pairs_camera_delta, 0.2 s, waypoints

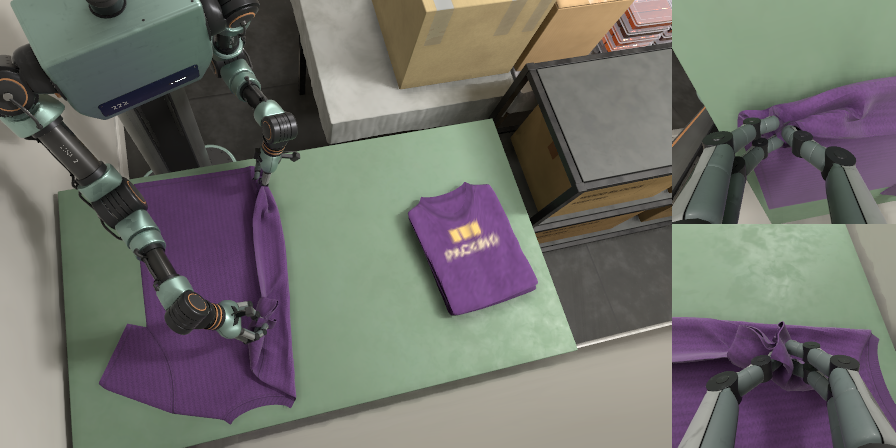R -192 251 1246, 54 26 80, 18 89 -41, 1, tips 0 -9 144, 12 9 145, -12 9 145. L -215 -131 1428, -32 46 83, 10 89 -45, 0, tips 0 6 145, 12 -13 145, -12 -7 147. Base. Camera 1364, 8 -33 -94

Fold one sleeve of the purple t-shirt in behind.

R: position x=+8 y=+0 z=+1 rotation rx=+2.9 ry=+4.8 rz=+1.2 grip=-1 thumb thumb_x=+0 thumb_y=+2 thumb_z=-1 index index_x=+0 index_y=-2 index_z=-1 middle middle_x=+0 middle_y=-2 middle_z=-1 | L: position x=-2 y=+0 z=+2 rotation rx=+0.4 ry=-0.6 rz=-0.3 grip=+1 thumb thumb_x=+0 thumb_y=-5 thumb_z=-2 index index_x=+0 index_y=+0 index_z=+0 middle middle_x=+0 middle_y=+6 middle_z=-3 | base forward=+0 left=+0 turn_left=+0.0
